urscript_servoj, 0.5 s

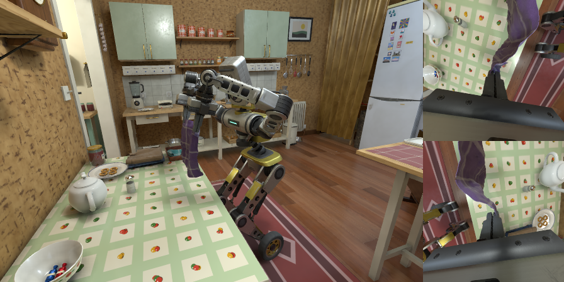R joints 133 3 -97 71 -59 86 -16, 444 68 1061, 28 15 -95, 96 -13 26, 2. L joints 136 48 -106 83 120 -95 -62, 470 249 1062, 23 -19 -95, -96 13 -26, 2. Torso joints 238. Base. Camera 796 983 1268, -45 -84 -31, -87 48 -4
servoj([2.3265, 0.0560, -1.6979, 1.2312, -1.0347, 1.5001, -0.2778]) # right
rq_move(251) # right
servoj([2.3809, 0.8421, -1.8519, 1.4542, 2.0887, -1.6574, -1.0873]) # left
rq_move(251) # left
set_torso([0.238])
set_base([0.000, 0.000, 0.0000])

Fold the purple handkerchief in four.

servoj([2.3628, 0.1577, -1.6777, 1.4638, -1.0276, 1.4412, -0.1491]) # right
rq_move(248) # right
servoj([2.4486, 0.9743, -1.8821, 1.6160, 2.1021, -1.6624, -1.0522]) # left
rq_move(254) # left
set_torso([0.237])
set_base([0.000, 0.000, 0.0001])
